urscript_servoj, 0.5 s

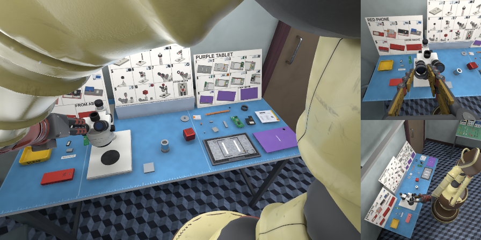R joints -67 -12 32 108 -59 46 -78, 389 407 305, 69 6 -72, 10 -100 1, 39. Torso joints 181. Base. Camera -13 137 695, 72 -9 -69, -11 -99 1
servoj([-1.1697, -0.2122, 0.5604, 1.8813, -1.0364, 0.7993, -1.3579])
rq_move(180)
set_torso([0.181])
set_base([0.000, 0.000, 0.0000])

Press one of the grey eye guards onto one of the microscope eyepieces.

servoj([-1.1604, -0.2056, 0.5781, 1.8776, -1.0704, 0.7821, -1.3235])
rq_move(196)
set_base([0.000, 0.000, -0.0004])
